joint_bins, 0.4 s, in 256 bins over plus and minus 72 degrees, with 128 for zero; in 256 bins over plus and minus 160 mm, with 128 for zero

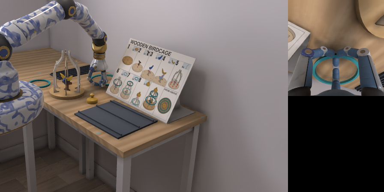R joints -13 64 12 67 -14 51 -67, 614 199 815, 0 0 -100, -9 100 0, 9, tips 0 -13 132, 10 5 132, -12 7 133. Torso joints 565. Base. Camera -302 -1245 1478, 60 70 -38, 78 -63 6

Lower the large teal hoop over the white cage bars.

128 123 129 129 129 132 128 0 128 128 128 128 128 128 128 128 128 128 128 128 128
